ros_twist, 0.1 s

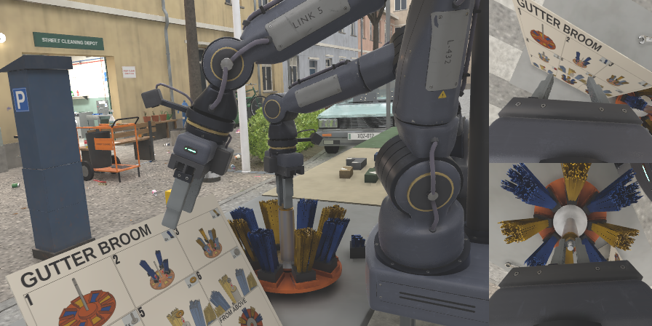R 377 51 202, 0 1 -100, -81 58 0, 18. L 346 462 303, 37 15 -92, 37 -93 0, 66. Base. Camera -47 905 473, 52 -84 -18, -85 -52 -6

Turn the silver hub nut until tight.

right_twist: {linear: {x: 0.000, y: -0.001, z: 0.000}, angular: {x: 0.08, y: 0.02, z: -2.23}}
right_gripper: {position: 0.010}
left_twist: {linear: {x: 0.000, y: 0.000, z: 0.000}, angular: {x: 0.00, y: 0.00, z: 0.00}}
left_gripper: {position: 0.066}
cmd_vel: {linear: {x: 0.000, y: 0.000}, angular: {z: 0.00}}
